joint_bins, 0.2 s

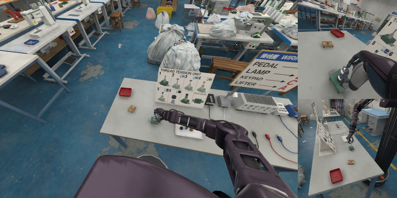R joints 55 14 -110 74 28 -19 73, 431 101 83, -20 28 -94, 81 58 0, 11, tips 15 22 91, 15 54 92, 5 37 53, -8 36 47, -18 35 43. Torso joints 871. Base. Camera 117 26 781, 52 21 -82, 37 -93 0

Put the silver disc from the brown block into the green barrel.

127 127 128 125 128 130 127 0 128 130 127 128 126 127 128 128 128 128 128 128 128 129 127 128 128 128 128
